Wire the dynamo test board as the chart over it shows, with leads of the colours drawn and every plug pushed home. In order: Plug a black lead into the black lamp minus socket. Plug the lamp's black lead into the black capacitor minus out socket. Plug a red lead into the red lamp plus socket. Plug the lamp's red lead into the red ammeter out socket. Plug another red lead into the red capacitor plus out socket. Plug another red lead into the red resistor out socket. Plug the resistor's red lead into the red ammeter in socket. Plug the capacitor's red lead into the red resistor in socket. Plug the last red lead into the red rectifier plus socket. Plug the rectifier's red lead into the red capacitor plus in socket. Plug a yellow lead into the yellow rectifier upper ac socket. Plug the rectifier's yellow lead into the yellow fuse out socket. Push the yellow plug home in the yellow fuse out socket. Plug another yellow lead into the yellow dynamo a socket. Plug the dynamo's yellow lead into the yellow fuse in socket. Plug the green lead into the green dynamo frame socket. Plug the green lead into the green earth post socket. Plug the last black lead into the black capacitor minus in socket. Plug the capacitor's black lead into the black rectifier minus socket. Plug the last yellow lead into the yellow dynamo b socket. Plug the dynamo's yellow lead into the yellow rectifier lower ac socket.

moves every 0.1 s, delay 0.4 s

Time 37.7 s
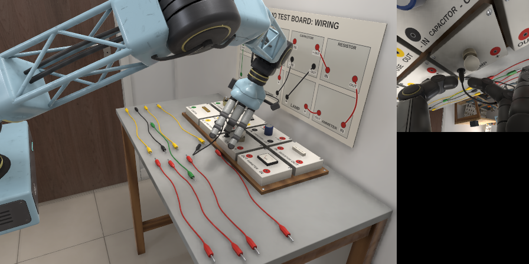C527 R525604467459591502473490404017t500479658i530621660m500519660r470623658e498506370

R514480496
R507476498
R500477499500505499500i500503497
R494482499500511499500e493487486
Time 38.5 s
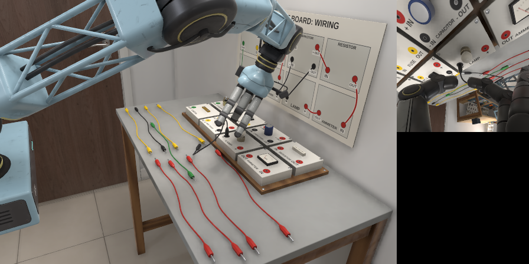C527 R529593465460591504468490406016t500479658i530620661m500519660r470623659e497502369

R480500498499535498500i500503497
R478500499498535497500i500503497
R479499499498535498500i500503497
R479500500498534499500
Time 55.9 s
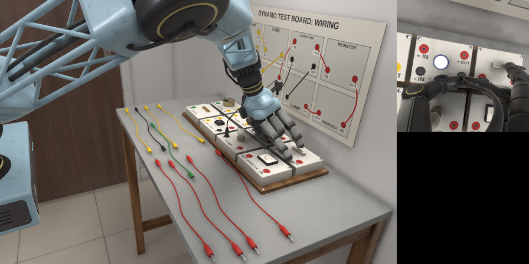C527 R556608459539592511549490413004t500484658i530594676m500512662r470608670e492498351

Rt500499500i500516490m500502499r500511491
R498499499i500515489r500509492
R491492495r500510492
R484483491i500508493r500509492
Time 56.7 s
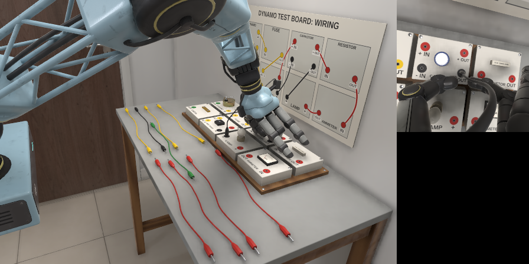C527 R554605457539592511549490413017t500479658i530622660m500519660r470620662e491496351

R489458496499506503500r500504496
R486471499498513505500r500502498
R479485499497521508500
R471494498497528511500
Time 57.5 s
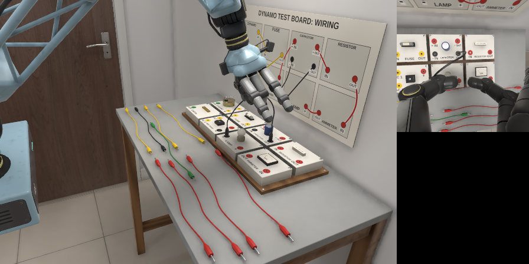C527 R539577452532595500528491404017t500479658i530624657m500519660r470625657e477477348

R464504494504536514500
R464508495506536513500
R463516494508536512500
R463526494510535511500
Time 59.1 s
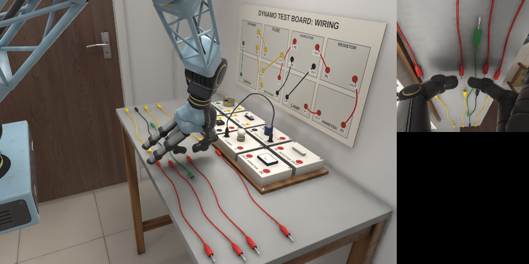C527 R494613446484596521408493463017t500479658i530624657m500519660r470625657e475477343

R500516500
R499513500
R499510500
R500508499
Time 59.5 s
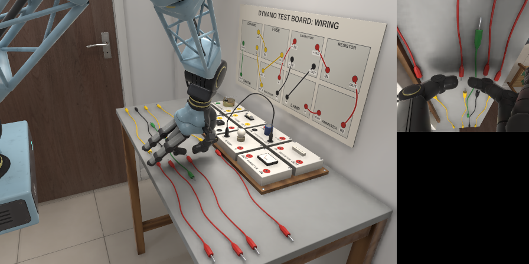C527 R494615446484596521408493462017t500479658i530624657m500519660r470625657e476477343

R500505500
hold
hold
R499499500t500502501m500496500
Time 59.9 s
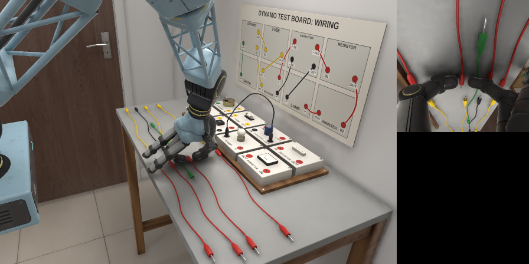C527 R494620446484596521408493462017t500479658i530624657m500519660r470625657e479480345

R499497500t500504501m500495500
R500497500m500495500
Rt500504500m500495500
Rt500504500m500495500
Rt500504500m500495500
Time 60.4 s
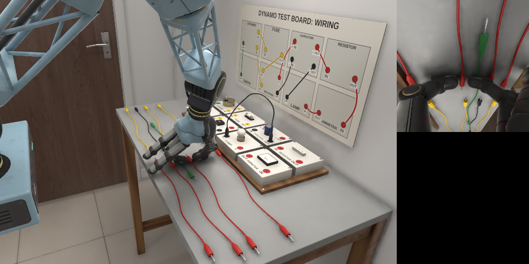C527 R494621446484596521408493462016t500479657i530624657m500519660r470625657e479480345

Rt500504500m500495500
R500498500t500501499m500496498r500499501
R499487500t500504496i500495505m500491494r500494505
R500472500t500508494i500493506m500485490r500493506
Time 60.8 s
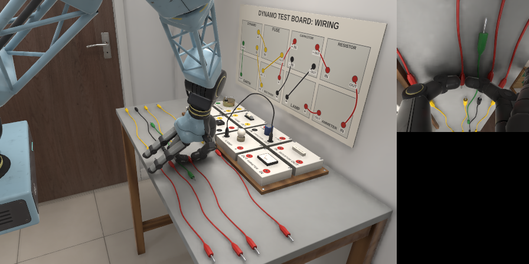C527 R494620446484596521408493462006t500484658i530624657m500513660r470625657e479480345

R501458498499501499500t500509493i500493506m500484489r500493506
R504452496498503499500t500511493i500491507m500483490r500492506
R512460490494510498500i500493505r500492506
R522472482489517498500i500495503r500492506
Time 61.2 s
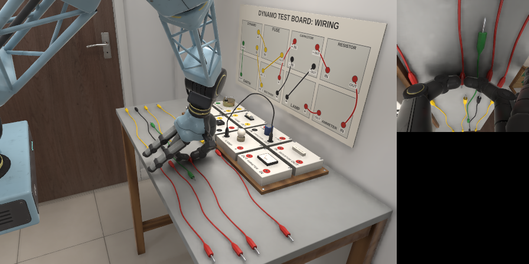C527 R494618446484596521408493462003t500484659i530624657m500511661r470624658e478479344

R530485477484523498500i500498501r500492505
R535493472481527498500r500492505
R538499470480529500500r500492505
R538502470480529502500r500492504
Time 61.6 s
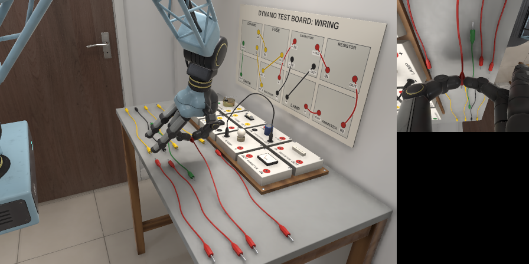C527 R495601444486597520406494466003t500484658i530612667m500511660r470616664e466468342

R539504470480529504500
R538505470481528505500
R537506471482527507500i500505497r500495502
R534509473484525508500
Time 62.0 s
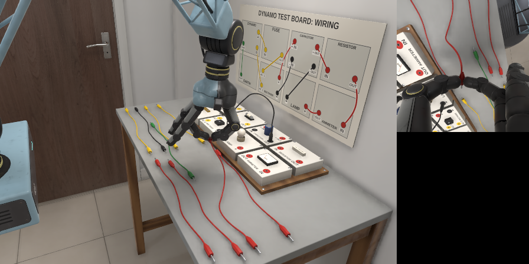C527 R510595432492600497401492509003t500484658i530603673m500511660r470605671e462461355

R525518480488518506500
R515528487493511504500
R507531494496505502500
R502528498t500508495m500488493r500498501
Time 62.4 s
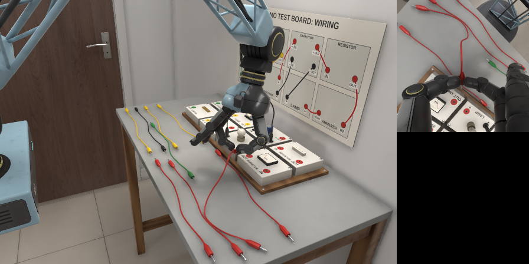C527 R524596420480596479412492546003t500484658i530603673m500511660r470599674e473469364

R500517500t500507496m500490495
Rt500508495m500488493
R500500500m500490494
Rt500506497m500492496
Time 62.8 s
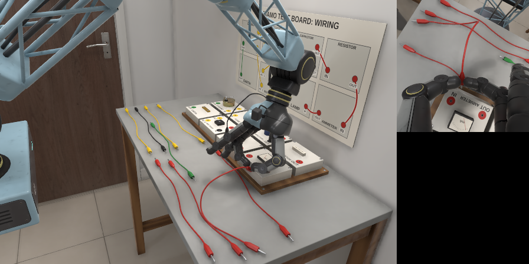C527 R534607412465590472427492567003t500484658i530608671m500511660r470595676e484482368

hold
hold
R502497504
R505493508501500500500
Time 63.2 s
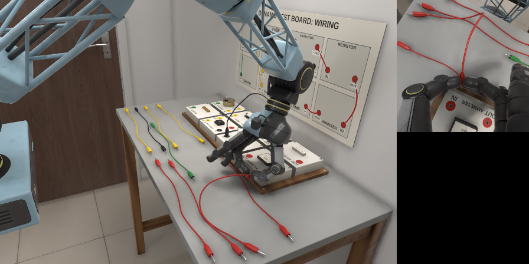C527 R534611412466589471426493567003t500484658i530608670m500511661r470594677e485484369

R506491508502501499500
R505491505502501498500
R505492505502500497500
R506493506502500498500
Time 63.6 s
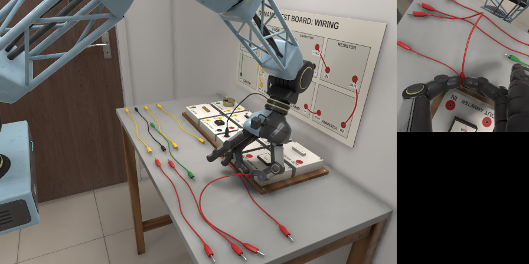C527 R534610413466590472426493567003t500484659i530608670m500511661r470594677e485484369

R507495507503500498500
R506496506503500498500
R505498505502500498500
R504499504
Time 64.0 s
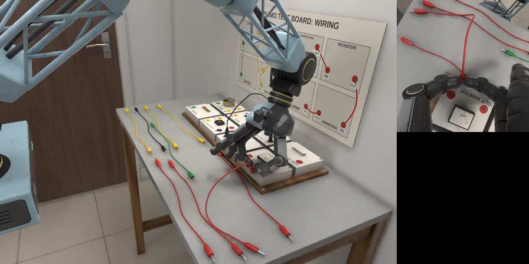C527 R537607416468591474427493568003t500484659i530608670m500511661r470594677e484482369

R502497502
R500493500
R499485500
R499478502e492491496
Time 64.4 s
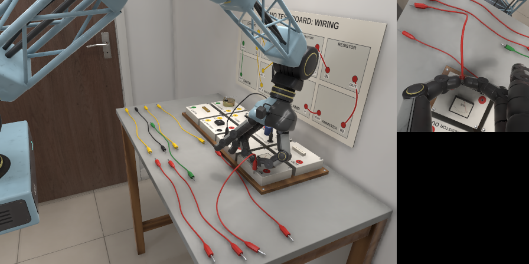C527 R539605418471593478426493567003t500484659i530608670m500511661r470594677e484482369

R499472509500498499500
R497471519499494499500
R495472536499489499500
R493476547498485498500t500506496m500491494r500501500
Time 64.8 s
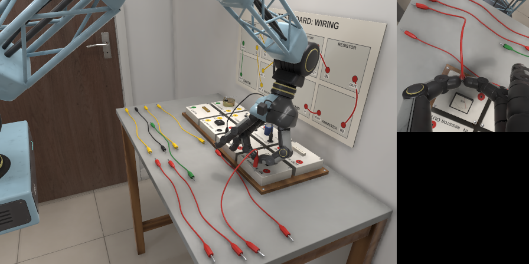C527 R540602419471593478426493567003t500484659i530608670m500511661r470594677e483481369

R492483553498484498500m500490494
R491490554499484498500t500507496m500489494
R492499545499486498500t500508495m500488493
R494508533499489498500
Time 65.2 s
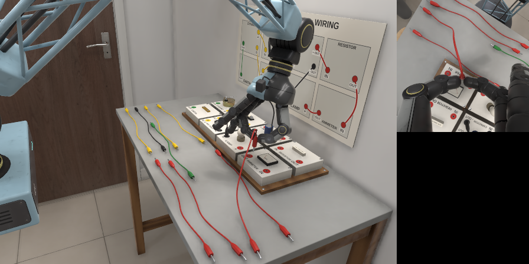C527 R538589427474593475420494560003t500484659i530608670m500511661r470594677e479476373

R497522519500494499500
R499534507
R500534500t500509495m500486492
R500526500m500485491
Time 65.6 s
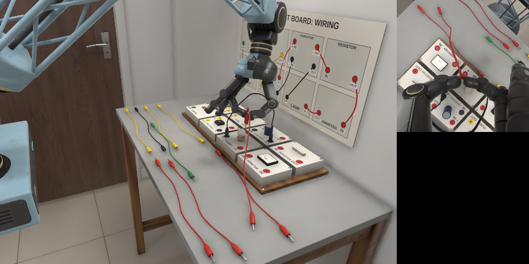C527 R535585449484593468409498540003t500484659i530608670m500511661r470595677e479477387

R499513501t500510494m500484490
R500504500
hold
hold
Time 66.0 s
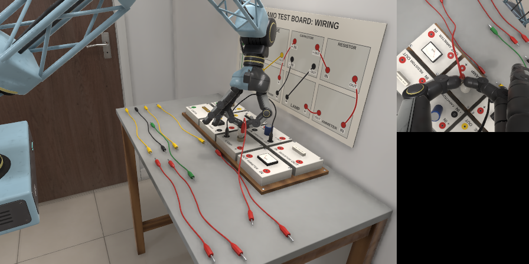C527 R534597454486593467407499536003t500484659i530608670m500511661r470595677e483483392

hold
R496502492500499497500
R492503485500499494500
R494503488
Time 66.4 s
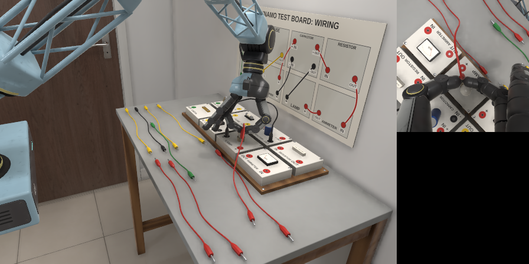C527 R534600454486593467407499536003t500484659i530608670m500511661r470595677e484484392

R498503496t500511493m500482489
R501505500500500500500
R500503500
R500503500
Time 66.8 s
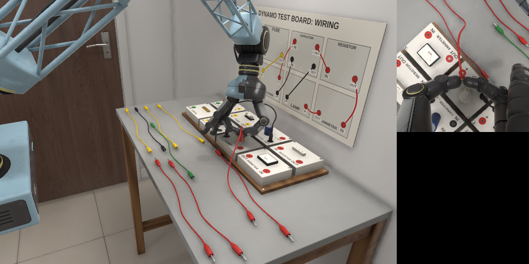C527 R532601450492594467406504535003t500484659i530608670m500511661r470595677e481481390

R500504501
R500504500
R500503500
hold
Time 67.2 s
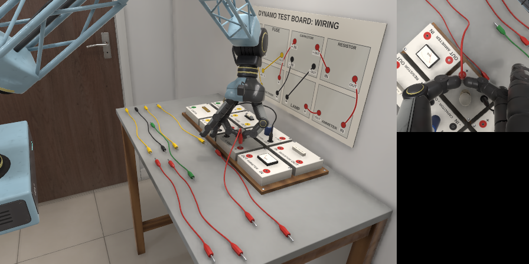C527 R532603450492594467406504535003t500484659i530608670m500511661r470595677e481480390

hold
hold
R500497500
R500492500
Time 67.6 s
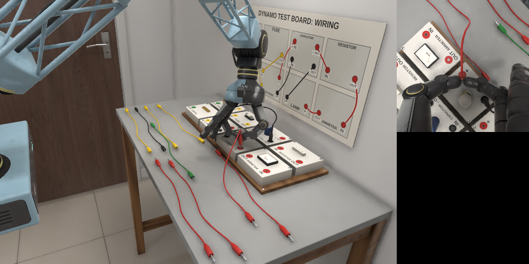C527 R532604450492594467406504535003t500484659i530608670m500511661r470595677e482481390

R500488500
R500488501
R503491508
R505493514
R504496511
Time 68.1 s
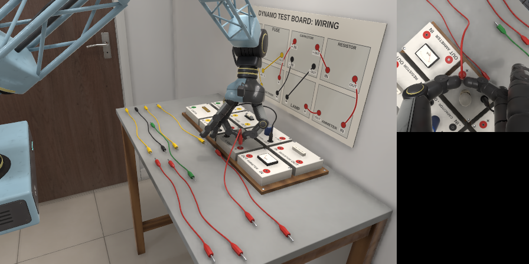C527 R532603450492594467406504535003t500484659i530608670m500511661r470595677e481480390

hold
hold
hold
hold
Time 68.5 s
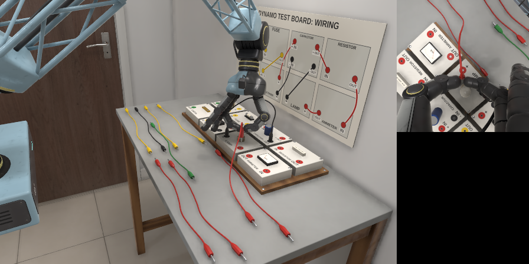C527 R534598454492594467406504535003t500484659i530608670m500511661r470595677e481480391

hold
hold
hold
hold
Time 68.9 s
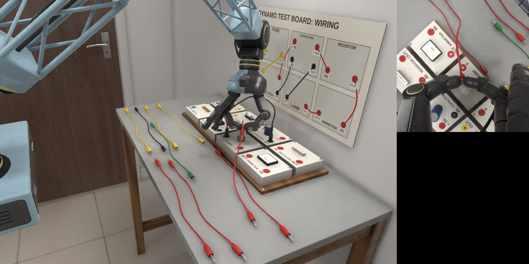C527 R534598454492594467406504535003t500484659i530608670m500511661r470595677e481480392

hold
R498507492499500502500
R497513485498500504500e508508492
R498512488
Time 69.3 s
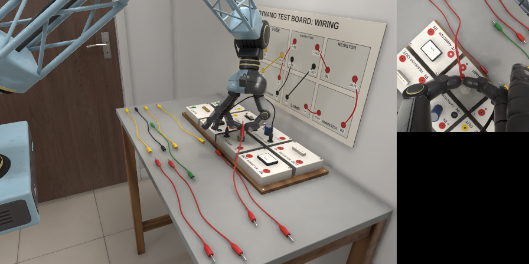C527 R534598454492594467406504535003t500484659i530608670m500511661r470595677e481480392

R500506495
R499503501
R500503501
R500504500
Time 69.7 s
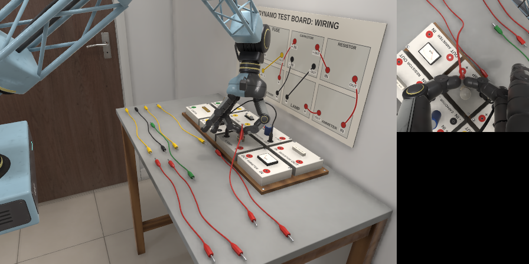C527 R533600452490594466406503535003t500484659i530608670m500511661r470595677e482482390

R500503500
R500504500
R500503500
hold
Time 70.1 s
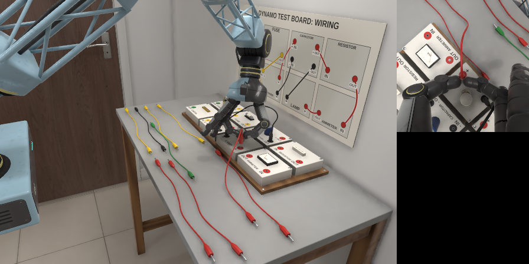C527 R533603450489593466406501535003t500484659i530608670m500511661r470595677e483483390

R500502500
hold
hold
R500497500
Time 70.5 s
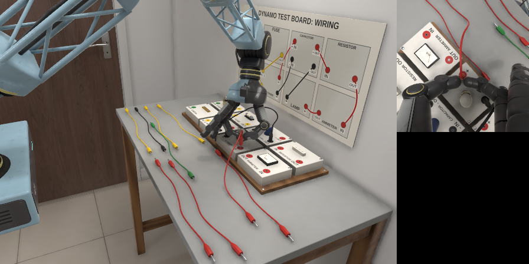C527 R533604450489593466406501535003t500484659i530608670m500511661r470595677e484484390

R500493500
R500489500
R500488501
R502490508
R505493514
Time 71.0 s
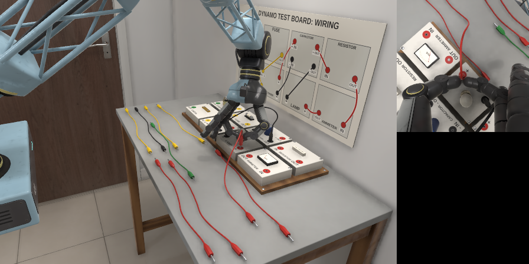C527 R533604450489593466406501535003t500484659i530608670m500511661r470595677e483483390

R504496511
hold
hold
hold
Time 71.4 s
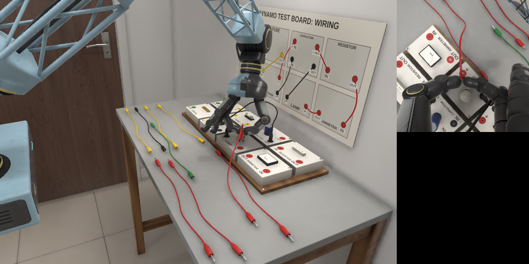C527 R533599452489593466406502535003t500484659i530608670m500511661r470595677e482482391

hold
R500500500
hold
hold
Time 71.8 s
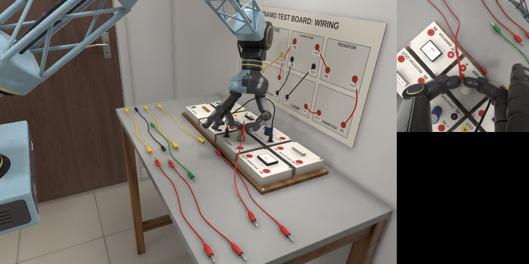C527 R534598454489593466406502535003t500484659i530608670m500511661r470595677e483483392

hold
hold
hold
R496508493496501501500
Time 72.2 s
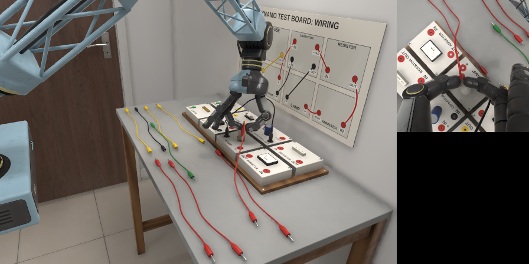C527 R534598454489593466406502535003t500484659i530608670m500511661r470595677e483483392

R492514488493501502500
R494513491495500502500
R498505497
R500503499
R500504500
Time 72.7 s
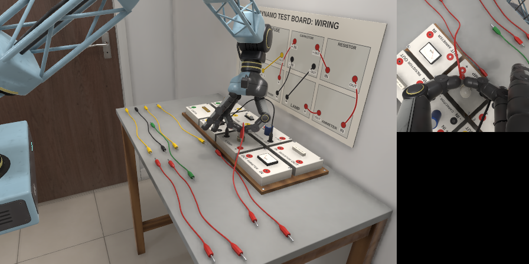C527 R534599453488592464406502535003t500484659i530608670m500511661r470595677e483484393

R500505500
R500506500
R501507499
R501507499
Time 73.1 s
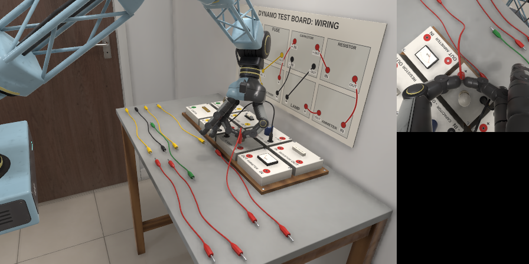C527 R532603451487590460406502535003t500484659i530608670m500511661r470595677e484485394

hold
hold
R500497500
R500493499
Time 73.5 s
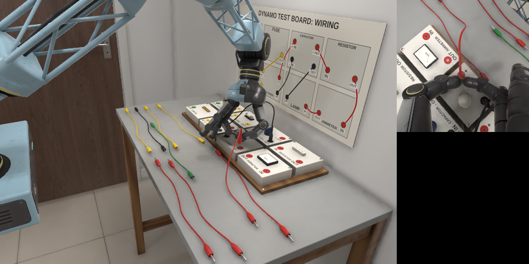C527 R532604451486590459406502535003t500484659i530608670m500511661r470595677e484486395

R500489499t500510494m500485491r500499500
R501489501t500507496i500499500m500489494
R503490508t500506496m500491495
R505492514
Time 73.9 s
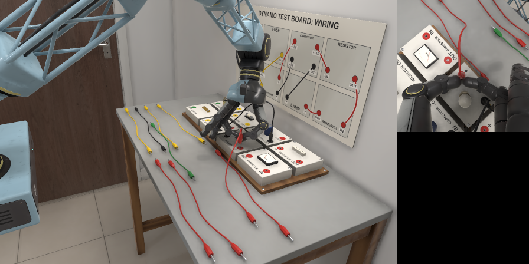C527 R532604451486590460406502535003t500484659i530608670m500511661r470595677e485486395

R504496511i500496502
Ri500494503
hold
Ri500495503
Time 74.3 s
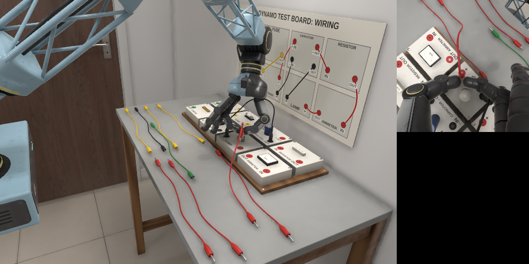C527 R533599453486591460406502535003t500484659i530606671m500511661r470594677e483485395

Ri500495502
hold
hold
R496508491499500499500i500497501r500501500
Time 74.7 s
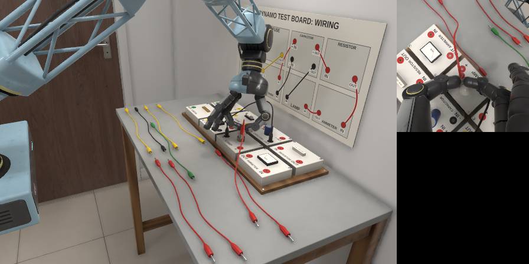C527 R534599455486590460406502535003t500484659i530601674m500511661r470594677e484486397

R493515483498500499500
R495512486
R499506496
R500503500
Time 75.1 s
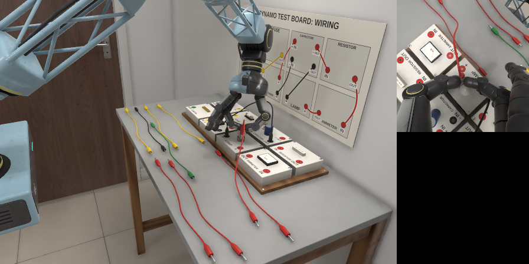C527 R534599454487590460406502535003t500484659i530596675m500511661r470594677e484486397

R500503500
R500504500
R500504500
R500503501
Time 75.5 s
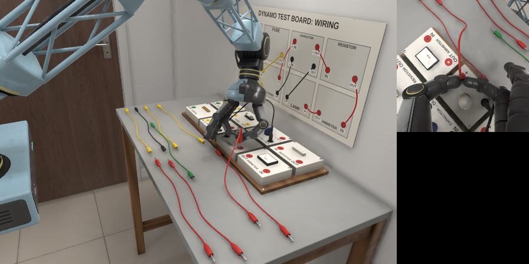C527 R532604450487590458406503535003t500484659i530594676m500511661r470595677e484485395

R501504501t500508496m500490495
Rt500508496m500490495
Rt500507497m500491496
Rt500507496m500489494
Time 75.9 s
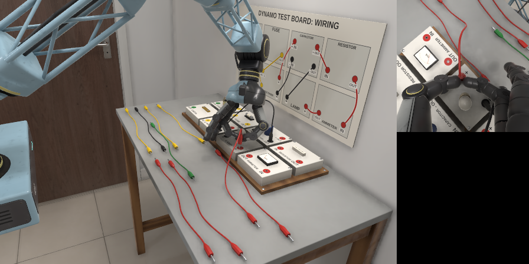C527 R532605450487590458406503535003t500484659i530594676m500510660r470595677e484486395

Rt500509495m500487492
hold
hold
R500495500t500506496i500505498m500491494r500504498
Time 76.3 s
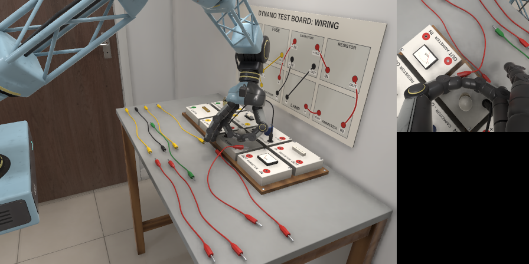C527 R532606450487590458406503535000t500488657i530594676m500506658r470595677e485487396

R500487500t500499499i500517491m500501499r500516491
R500482500t500492501i500520488m500511502r500527483
R500483500t500491501i500516490m500513502
R500489500i500516489r500515489
R500495500r500507494
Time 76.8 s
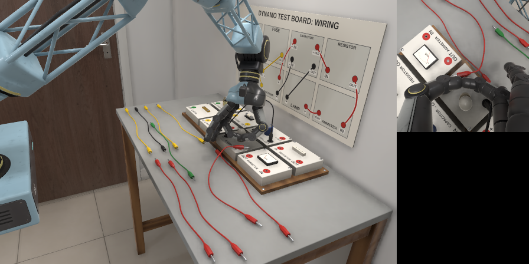C527 R532605450487590458406503535000t500488657i530595676m500506658r470595676e484486396

Ri500509493
hold
hold
R500491500t500498500m500502500
